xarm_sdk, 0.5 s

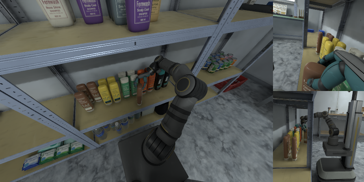R 402 -52 185, -51 36 -79, 48 88 9, 28, tips 15 19 104, 17 59 105, 4 60 105. Base. Camera 12 129 640, 61 -24 -75, -37 -93 0
arm.set_servo_cartesian([402.2, -51.6, 185.5, 173.4, -37.7, 155.5])
arm.set_gripper_position(298)
arm.move_thumb(14.6, 18.7, 104.1)
arm.move_index(17.1, 59.4, 105.0)
arm.move_middle(3.7, 59.7, 105.0)
base.move(0.0, 0.0, 0.0)

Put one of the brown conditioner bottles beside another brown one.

arm.set_servo_cartesian([402.6, -51.7, 196.4, 173.4, -37.7, 155.5])
arm.set_gripper_position(144)
arm.move_thumb(14.6, 48.6, 93.1)
arm.move_index(16.6, 38.3, 98.0)
arm.move_middle(3.8, 47.9, 101.2)
base.move(0.3, -0.2, 0.0)
